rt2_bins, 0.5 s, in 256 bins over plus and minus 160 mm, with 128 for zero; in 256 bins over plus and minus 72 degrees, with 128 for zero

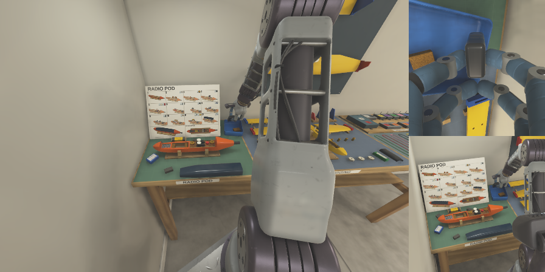R 850 -401 941, 46 -18 -87, 81 -31 50, 14, tips 18 -16 146, 18 15 146, -18 7 143, -18 -6 143. Base. Head -30 38. Camera 296 146 1368, 68 -40 -61, -51 -86 0

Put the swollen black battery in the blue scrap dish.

0 128 128 106 128 127 128 254 128 128 128 128 128 128 128 128 128 128 128 128 128 128 128 128 128
